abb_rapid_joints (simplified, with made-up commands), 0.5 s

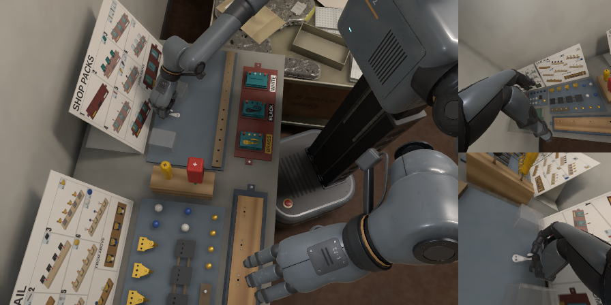R joints 16 38 -35 84 50 -41 -13, 576 -227 29, 0 0 -100, 81 59 0, 0, tips 17 38 107, 24 52 109, 6 44 72, -13 40 64. L joints 21 87 13 124 84 -91 39, 501 347 557, 0 0 -100, -100 0 0, 96, tips 17 13 122, 29 -106 123, 6 -107 125, -18 -107 121. Torso joints 812. Base. Camera 628 347 1097, -17 -32 -93, -94 34 6
T_ROB_R: MoveAbsJ [16.2,38.3,-35.5,83.6,49.8,-40.9,-12.8], v10, fine, tool0;
T_ROB_R: g_MoveTo 0.0;
T_ROB_R: Set_thumb [16.9,38.1,106.9];
T_ROB_R: Set_index [24.3,51.5,108.8];
T_ROB_R: Set_middle [5.6,44.0,72.1];
T_ROB_R: Set_ring [-13.1,40.0,63.8];
T_ROB_L: MoveAbsJ [21.3,87.2,13.4,123.9,83.7,-90.5,38.8], v10, fine, tool0;
T_ROB_L: g_MoveTo 96.0;
T_ROB_L: Set_thumb [16.9,12.6,122.0];
T_ROB_L: Set_index [29.1,-106.0,123.5];
T_ROB_L: Set_middle [5.6,-106.9,124.6];
T_ROB_L: Set_ring [-18.0,-107.0,121.0];
Set_torso [812.3];
Set_base [0.0,0.0,0.0];

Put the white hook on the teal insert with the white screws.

T_ROB_R: MoveAbsJ [15.8,39.3,-34.8,86.0,49.5,-42.3,-11.7], v30, fine, tool0;
T_ROB_R: Set_thumb [17.8,41.3,105.7];
T_ROB_R: Set_index [24.3,48.1,106.4];
T_ROB_R: Set_middle [5.6,44.0,67.7];
T_ROB_R: Set_ring [-13.2,41.2,59.4];
T_ROB_L: MoveAbsJ [21.2,87.1,13.6,123.9,83.7,-90.6,38.8], v10, fine, tool0;
Set_base [0.0,-0.1,0.0];
